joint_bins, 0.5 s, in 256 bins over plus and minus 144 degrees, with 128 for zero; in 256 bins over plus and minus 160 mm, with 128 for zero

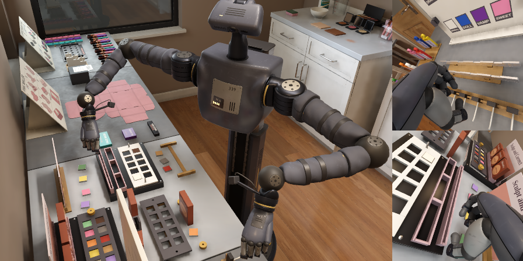R joints 88 97 -115 100 125 -43 -70, 380 -468 78, 0 1 -100, 66 75 1, 21, tips 16 22 106, 17 72 107, 6 44 74, -10 41 65, -22 40 59. L joints 78 70 -87 114 50 -65 64, 538 329 164, 0 0 -100, -99 -17 0, 10, tips 17 -29 106, 17 -65 108, 6 -44 74, -10 -40 66, -22 -39 59. Torso joints 719. Base. Camera 1162 559 1019, -69 -46 -56, -56 83 1

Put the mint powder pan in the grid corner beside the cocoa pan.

122 115 126 109 146 131 115 56 128 128 128 128 128 128 128 128 128 128 127 128 128 128 128 128 128 128 128 128 128 128 27 128 128 128 128 128 128 128 128 128 128 128 128 128 128 128 128 128 128 128
